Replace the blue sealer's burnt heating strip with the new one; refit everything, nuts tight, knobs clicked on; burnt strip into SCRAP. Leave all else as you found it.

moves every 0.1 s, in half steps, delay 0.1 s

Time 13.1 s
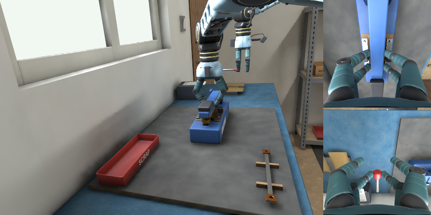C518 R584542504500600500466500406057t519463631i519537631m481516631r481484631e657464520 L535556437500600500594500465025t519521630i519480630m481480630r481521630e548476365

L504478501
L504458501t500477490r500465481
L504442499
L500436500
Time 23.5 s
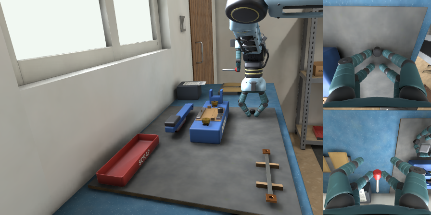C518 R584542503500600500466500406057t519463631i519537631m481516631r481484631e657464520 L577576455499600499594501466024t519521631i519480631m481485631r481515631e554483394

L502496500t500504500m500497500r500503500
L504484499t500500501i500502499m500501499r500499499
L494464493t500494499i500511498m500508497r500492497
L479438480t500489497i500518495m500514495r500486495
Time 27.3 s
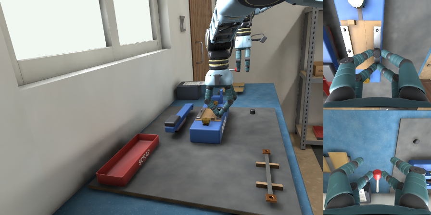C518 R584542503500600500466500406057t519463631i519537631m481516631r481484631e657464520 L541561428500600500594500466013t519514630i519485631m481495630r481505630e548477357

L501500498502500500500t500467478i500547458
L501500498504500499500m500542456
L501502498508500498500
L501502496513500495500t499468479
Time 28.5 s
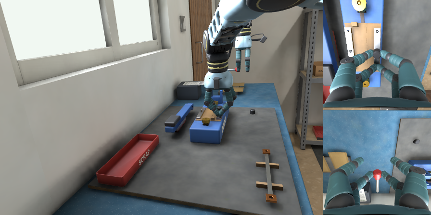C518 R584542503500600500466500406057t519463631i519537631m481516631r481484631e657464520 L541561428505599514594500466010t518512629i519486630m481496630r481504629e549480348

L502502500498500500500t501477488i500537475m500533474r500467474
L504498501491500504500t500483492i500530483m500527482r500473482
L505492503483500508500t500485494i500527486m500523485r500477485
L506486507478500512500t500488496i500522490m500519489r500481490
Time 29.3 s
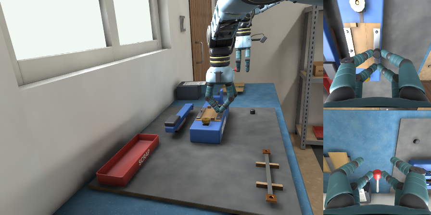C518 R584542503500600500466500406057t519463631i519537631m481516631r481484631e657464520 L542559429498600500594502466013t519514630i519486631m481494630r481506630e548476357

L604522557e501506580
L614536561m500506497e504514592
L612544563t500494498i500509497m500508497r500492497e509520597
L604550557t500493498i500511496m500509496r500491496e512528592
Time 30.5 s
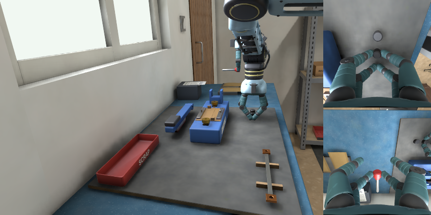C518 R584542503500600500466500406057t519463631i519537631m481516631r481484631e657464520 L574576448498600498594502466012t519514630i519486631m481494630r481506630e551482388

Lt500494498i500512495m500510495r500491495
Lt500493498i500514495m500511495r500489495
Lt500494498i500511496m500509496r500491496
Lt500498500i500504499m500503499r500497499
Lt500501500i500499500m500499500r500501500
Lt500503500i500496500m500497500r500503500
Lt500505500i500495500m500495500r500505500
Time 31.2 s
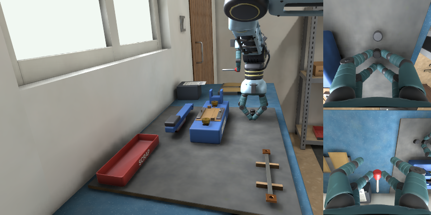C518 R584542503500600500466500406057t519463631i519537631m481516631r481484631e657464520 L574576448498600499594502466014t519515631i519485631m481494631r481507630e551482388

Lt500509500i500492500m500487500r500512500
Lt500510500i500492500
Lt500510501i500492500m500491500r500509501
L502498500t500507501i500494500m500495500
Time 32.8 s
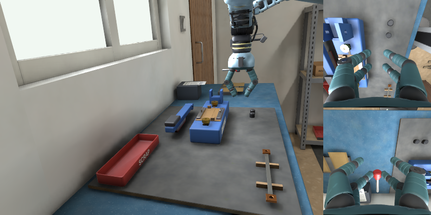C518 R584542503500600500466500406057t519463631i519537631m481516631r481484631e657464520 L563553445498600499594502466026t519521631i519479631m481480631r481521631e550472375

L502502501
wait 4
Lt500502501i500497501m500498501r500502501
Lt500513503i500487503m500487503r500513503
Lt500528503i500475503m500475503r500529503
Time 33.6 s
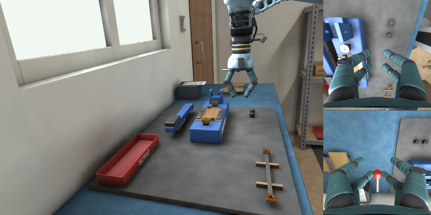C518 R584542503500600500466500406057t519463631i519537631m481516631r481484631e657464520 L563553445498600499594502466027t519522631i519479631m481479631r481521631e550472375

Lt500538500i500463500m500462500r500535501
Lt500529497i500465497m500465497r500533497
Lt500517496
Lt500508498m500489497r500512497
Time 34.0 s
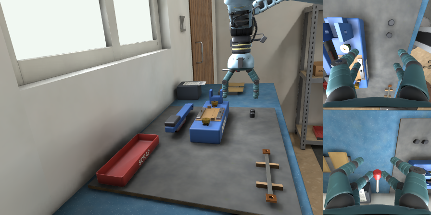C518 R584542503500600500466500406057t519463631i519537631m481516631r481484631e657464520 L563553445498600499594502466096t519558633i519446634m481445634r481554634e550472375

Lt500504499
hold
L496502499t500488500i500511500m500511500r500489500
L483502496i500512500m500512500
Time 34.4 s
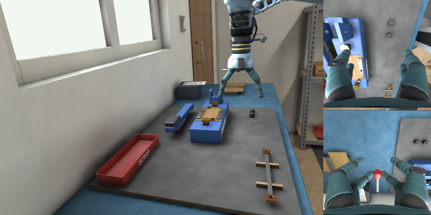C518 R584542503500600500466500406057t519463631i519537631m481516631r481484631e657464520 L563553445498600499594502466112t519566631i519434631m481434631r481566631e550472375

L471504493t500489500i500511500m500511500r500489500e498504490
L465504490t500490499i500510499m500510499r500490499
L463506491t500489498i500510500m500511500r500490500
L463506493500500500500t500489493i500511496m500511495r500490496
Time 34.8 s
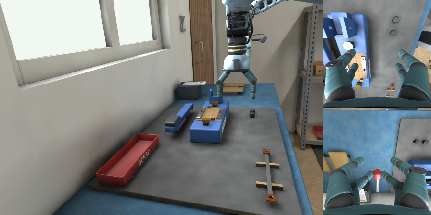C518 R584542503500600500466500406057t519463631i519537631m481516631r481484631e657464520 L558554444498600499594502466088t519551631i519447632m481448631r481552632e550472374

L463506493t500485485i500511489m500512488r500489489
L463504493502500500500t500485483i500515484m500517482r500486484
L463504491t500488487i500515484m500514485r500485484
L463506491t500491491i500512487m500511488r500488487
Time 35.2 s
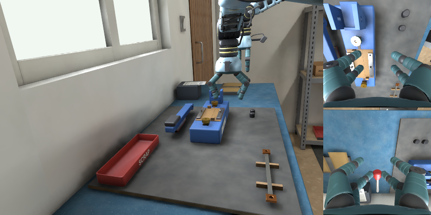C518 R584542503500600500466500406057t519463631i519537631m481516631r481484631e657464520 L551555443498600499594501466055t519533618i519462623m481463622r481538623e549474371

L463506491500500500500t500492495i500509491m500508492r500491491
L463506493t500492498i500508495m500508496r500492495
L463504493i500508498m500505498r500492498
L463504493500500500500i500503499m500505499r500497499
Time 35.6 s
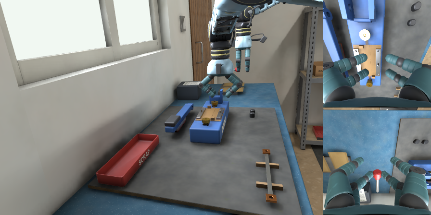C518 R584542503500600500466500406057t519463631i519537631m481516631r481484631e657464520 L544556441499600499594501465030t519522609i519475610m481476610r481525610e548476369

L463504491t500499499i500502499m500502499r500498499
L463506491t500500499i500502500m500502500r500498500
L465506492r500498500
L465506492500500500500
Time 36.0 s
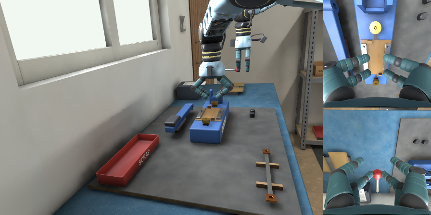C518 R584542503500600500466500406057t519463631i519537631m481516631r481484631e657464520 L537556440499600500594500465023t519519609i519480609m481480609r481521609e548477367

L463504493t500500501
L463504491
L469504493
hold
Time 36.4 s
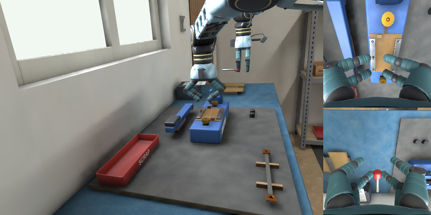C518 R584542503500600500466500406057t519463631i519537631m481516631r481484631e657464520 L530557438500600500594500465022t519519609i519481609m481481609r481519609e547479367

hold
hold
hold
L504520499502500500500
L504540499
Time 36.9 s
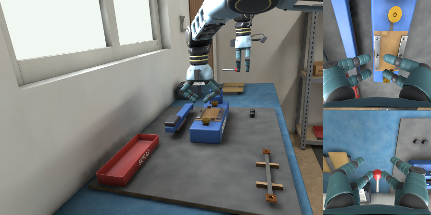C518 R584542503500600500466500406057t519463631i519537631m481516631r481484631e657464520 L527558438500600500594500465022t519519609i519481609m481481609r481519609e547479367

L504556499
L504556499e497528521
L504538499e498518519
L504518499
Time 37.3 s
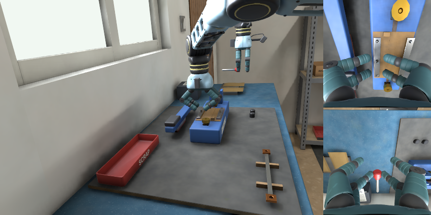C518 R584542503500600500466500406057t519463631i519537631m481516631r481484631e657464520 L527566438500600500594500466022t519519609i519481609m481481609r481519609e547483368

L504504499
hold
hold
Lt500495500i500505500m500505500r500495500
hold
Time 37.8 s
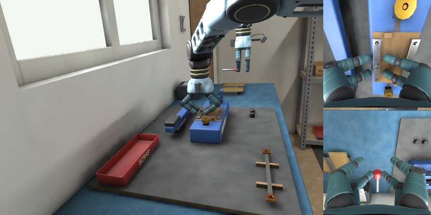C518 R584542503500600500466500406057t519463631i519537631m481516631r481484631e657464520 L527568438500600500594500465022t519519609i519481609m481481609r481519609e547483368

Lt500495500i500505500m500505500r500495500
Lt500495500i500505500m500505500r500495500
Lt500495500i500505500m500505500r500495500
Lt500495500i500505500m500505500r500495500
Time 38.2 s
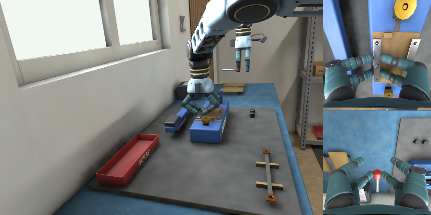C518 R584542503500600500466500406057t519463631i519537631m481516631r481484631e657464520 L527568438500600500594500465009t519512610i519487609m481487609r481513609e547483368

Lt500499500i500501500m500501500r500499500
Lt500498498i500503498m500502498r500498498
Lt500496497i500505497m500505497r500495497
Li500506497m500506497r500495497
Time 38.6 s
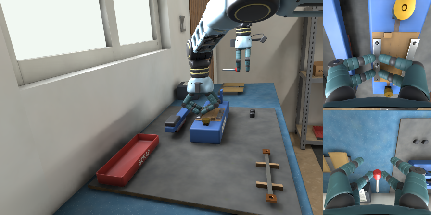C518 R584542503500600500466500406057t519463631i519537631m481516631r481484631e657464520 L527568438500600501594500465004t519510609i519489609m481489609r481510608e547483368

Li500506496r500495497
Lt500495497i500507496m500506496r500494497
Li500507495m500507496r500493496
L504500499
L504498499
L504496499
L504488499
L504478499
L504472499
L504468499
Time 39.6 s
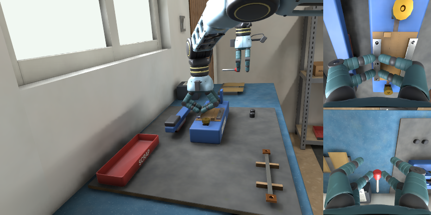C518 R584542503500600500466500406057t519463631i519537631m481516631r481484631e657464520 L527566438500600500594500466004t519510609i519490609m481490609r481510609e547482368

L522470499
L556478495
L593490492
L616504488
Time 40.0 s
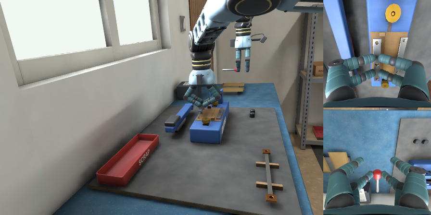C518 R584542503500600500466500406057t519463631i519537631m481516631r481484631e657464520 L531561437500600501594500465004t519510609i519490609m481490609r481510609e547480366

L631514487e502490501
L634518486e502492510
L629528487e501498520
L619544490e500510533
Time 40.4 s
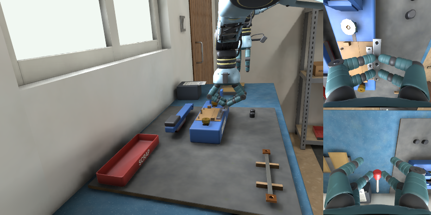C518 R584542503500600500466500406057t519463631i519537631m481516631r481484631e657464520 L551563435499600501594501465004t519510609i519490609m481490609r481510609e548477365

L591566492
L556586495
L526584498
L512564497
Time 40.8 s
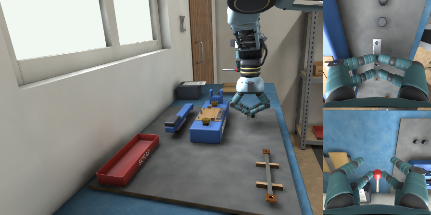C518 R584542503500600500466500406057t519463631i519537631m481516631r481484631e657464520 L568573434499600500594501466004t519510609i519490609m481490609r481510609e548480371

L506536499
hold
hold
hold
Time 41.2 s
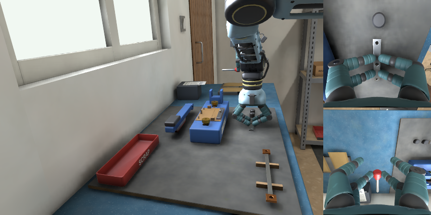C518 R584542503500600500466500406057t519463631i519537631m481516631r481484631e657464520 L569581434500600500594500465004t519510609i519490609m481490609r481510609e547484373

hold
L502500500
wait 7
Lt500496498i500505497m500505497r500495497
Lt500499499i500502499m500502499r500499499
Lt500501500i500499500m500499500r500501500
Lt500504500i500496500m500496500r500504500
Lt500507500i500494500m500494500r500506500
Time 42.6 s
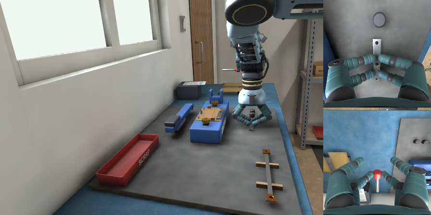C518 R584542503500600500466500406057t519463631i519537631m481516631r481484631e657464520 L568581434500600500594500466004t519510609i519489609m481490609r481510609e547484373

Lt500508500i500492500m500492500r500508500
hold
hold
hold
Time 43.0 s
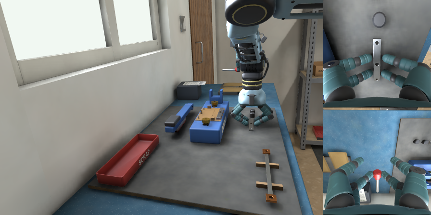C518 R584542503500600500466500406057t519463631i519537631m481516631r481484631e657464520 L568581434500600500594500466020t519518609i519482609m481482609r481517609e547484373

hold
L502494500
L494466499
L479436499
L446420499
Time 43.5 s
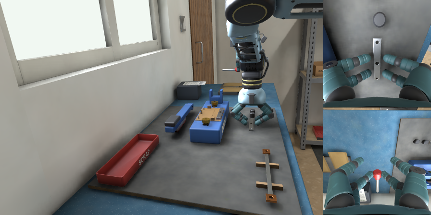C518 R584542503500600500466500406057t519463631i519537631m481516631r481484631e657464520 L568579434500600500594500466022t519519609i519481609m481481609r481519609e547483372

L417420496
L393430493
L391450492
L412496495
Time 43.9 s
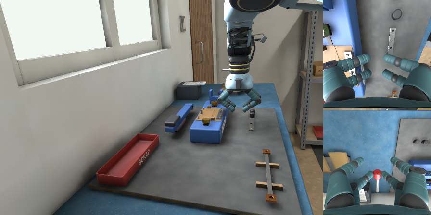C518 R584542503500600500466500406057t519463631i519537631m481516631r481484631e657464520 L555565433500600501594500465022t519519609i519481609m481481609r481519609e547478363

L443534495
L473540498499500502500
L492524500
hold
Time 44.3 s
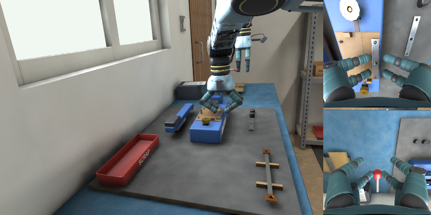C518 R584542503500600500466500406057t519463631i519537631m481516631r481484631e657464520 L543567432501600500594500466022t519519609i519481609m481481609r481519609e547481362

L504502499
hold
Lt500495500i500505500m500505500r500495500
hold
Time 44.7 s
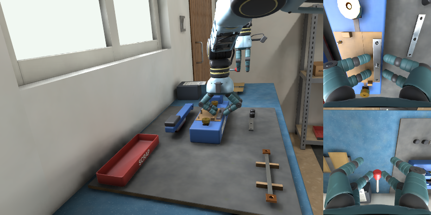C518 R584542503500600500466500406057t519463631i519537631m481516631r481484631e657464520 L542568432500600500594500465022t519519609i519481609m481481609r481519609e547481362

Lt500495500i500505500m500505500r500495500
Lt500495500i500505500m500505500r500495500
Lt500495500i500505500m500505500r500495500
Lt500495500i500505500m500505500r500495500
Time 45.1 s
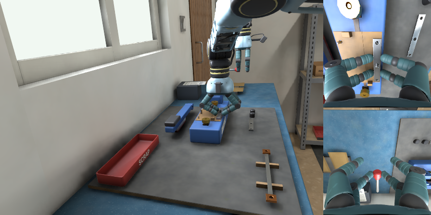C518 R584542503500600500466500406057t519463631i519537631m481516631r481484631e657464520 L542568432500600500594500465011t519513609i519486609m481486609r481513609e547481362

Lt500499499i500501499m500501499r500499499
Lt500498498i500504497m500503497r500498498
Lt500498498m500503497r500498498
Lt500497498i500504497m500504498r500497498
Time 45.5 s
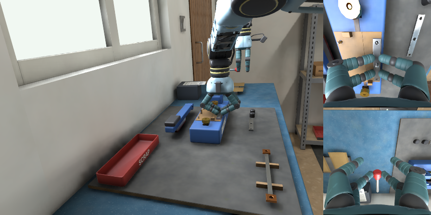C518 R584542503500600500466500406057t519463631i519537631m481516631r481484631e657464520 L542568432500600500594500465005t519510608i519489608m481489608r481510608e547481362

Li500504498r500496498
L504500499m500504498
L504498499t500497498i500505497m500505497r500495497
L504494499t500496498i500506497m500506497
L504490501
L504482501e501492506
L504476501
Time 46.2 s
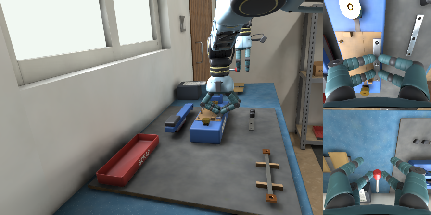C518 R584542503500600500466500406057t519463631i519537631m481516631r481484631e657464520 L542567432500600500594500466004t519510609i519489609m481490609r481510608e547481362

L502470500t500496497i500506495m500506495r500494496
L510470500
L540484496
L575502496
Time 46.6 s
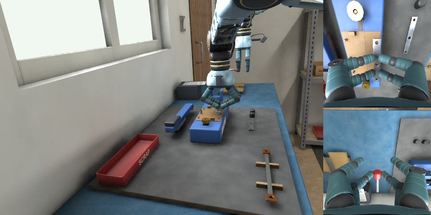C518 R584542503500600500466500406057t519463631i519537631m481516631r481484631e657464520 L543562432500600500594500466004t519510609i519489609m481490609r481510608e548478361

L603520493
L617530492
L623534491e501502537
L619536491
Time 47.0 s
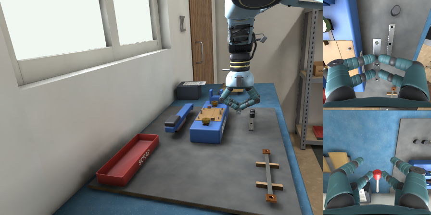C518 R584542503500600500466500406057t519463631i519537631m481516631r481484631e657464520 L560565431499600500594501466004t519510609i519489609m481490609r481510608e548478362

L607546492
L585556494
L555562497
L527558500
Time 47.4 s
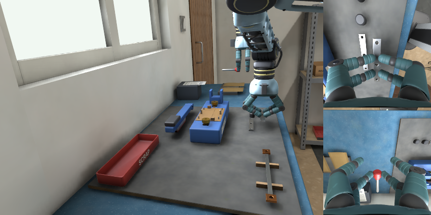C518 R584542503500600500466500406057t519463631i519537631m481516631r481484631e657464520 L577574430499600500594501465004t519510609i519489609m481490609r481510608e548479371

L510544500
L504526499
hold
L502504500
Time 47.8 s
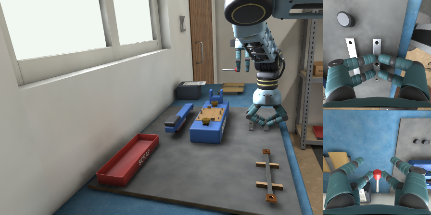C518 R584542503500600500466500406057t519463631i519537631m481516631r481484631e657464520 L579581430500600500594500466004t519510609i519489609m481490608r481510608e548484375

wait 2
Lt500497498i500505497m500505497r500496498
Lt500499499i500501499m500501499r500499499
Lt500501500i500499500m500499500r500501500
Lt500504500i500496500m500496500r500504500
L502502501t500507500i500494500m500494500r500506500
Lt500509501i500491501m500490501r500510501
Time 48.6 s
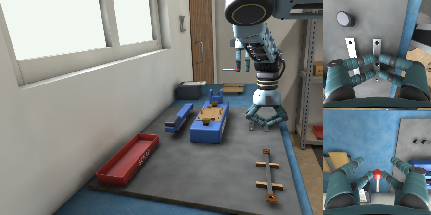C518 R584542503500600500466500406057t519463631i519537631m481516631r481484631e657464520 L579581430500600500594500466006t519511608i519489608m481489608r481511608e547484375

Li500494501m500494501r500506501
Lt500503500
L500498500500496500500i500499500
L490486500500486500500
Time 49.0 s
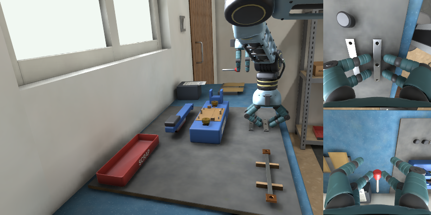C518 R584542503500600500466500406057t519463631i519537631m481516631r481484631e657464520 L579581430500600500594500465022t519519609i519481609m481481609r481519609e547484375

L478476503500474500500
L468470504500464500500
L462470505500458500500
L460470506500456500500
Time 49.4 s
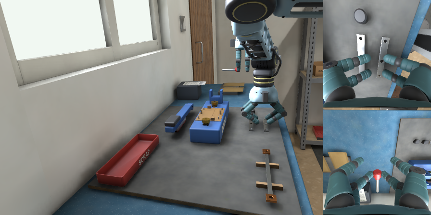C518 R584542503500600500466500406057t519463631i519537631m481516631r481484631e657464520 L575578430500600500597500478022t519519609i519481609m481481609r481519609e547483372

L460470506500456502500
L460472506500456502500
L460472504500456500500e501490485
L460472506500456500500
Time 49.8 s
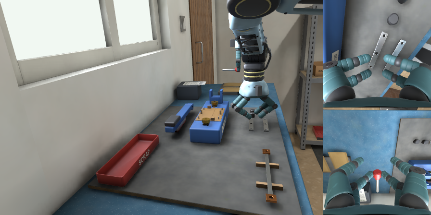C518 R584542503500600500466500406057t519463631i519537631m481516631r481484631e657464520 L568573431500600501600500504022t519519609i519481609m481481609r481519609e547481367

L460470506500456500500
L462472505498456500500
L460470506498456500500
L460470506500456500500
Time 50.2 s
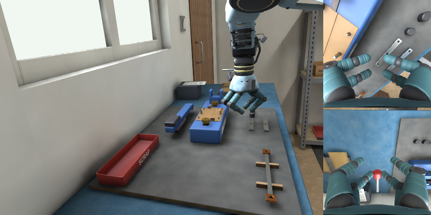C518 R584542503500600500466500406057t519463631i519537631m481516631r481484631e657464520 L560568432500600500595500531022t519519609i519481609m481481609r481519609e547478365

L460470506500456502500
L460472504500456502500
L462472505500456502500
L460470506500456500500
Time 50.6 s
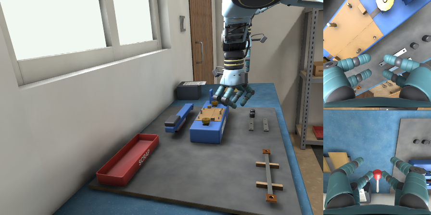C518 R584542503500600500466500406057t519463631i519537631m481516631r481484631e657464520 L553562433500600500584500555022t519519609i519481609m481481609r481519609e548477362

L460470506500456500500
L460470506498456500500e503490505
L462472503498456500500
L462470505500456502500
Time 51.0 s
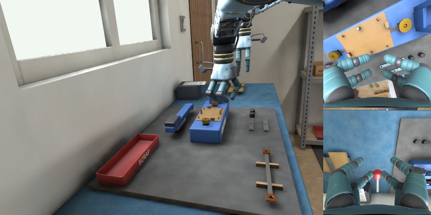C518 R584542503500600500466500406057t519463631i519537631m481516631r481484631e657464520 L545557434500600500566500575022t519519609i519481609m481481609r481519609e548476361

L462474505500456502500
L462486505500458500500
L468498504500464500500
L480504503500476500500
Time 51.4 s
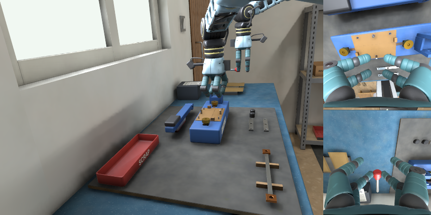C518 R584542503500600500466500406057t519463631i519537631m481516631r481484631e657464520 L538553434500600500544500590022t519519609i519481609m481481609r481519609e549474362

L492504502
hold
hold
hold
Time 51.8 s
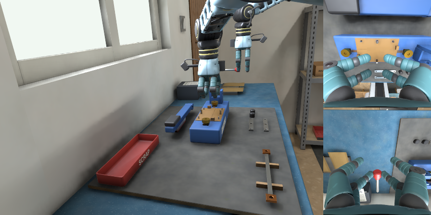C518 R584542503500600500466500406057t519463631i519537631m481516631r481484631e657464520 L535554435500600500534500594022t519519609i519481609m481481609r481519609e548475362

Lt500504504i500496504m500496504r500504504
Lt500521515i500478515m500478515r500523515
L504500499t500543517i500449515m500449515r500552515
Lt500559505i500436503m500436503r500564503
Lt500552491i500447492m500447492r500553492
